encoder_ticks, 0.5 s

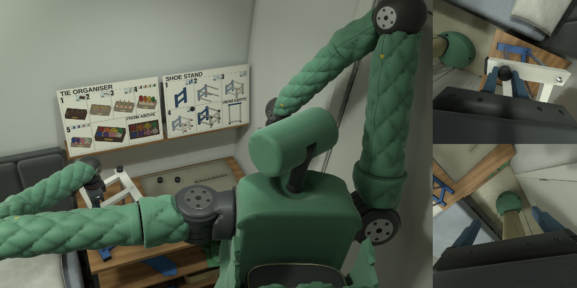R joints 166 -1 -147 139 -14 29 -135, 444 -15 581, 0 0 -100, 0 -100 0, 110. L joints 90 103 -112 124 78 -72 141, 441 632 304, 0 -1 -100, 88 48 -1, 29. Torso joints 933. Base. Camera -689 285 1579, 77 -7 -64, -3 -100 7
3931,2037,378,3624,1885,2381,513,110,3074,3214,776,3453,2932,1228,3656,29,933,0,0,2048

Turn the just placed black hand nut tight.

3930,2036,378,3625,1885,2379,513,110,3067,3212,780,3453,2929,1228,2964,0,934,0,0,2048
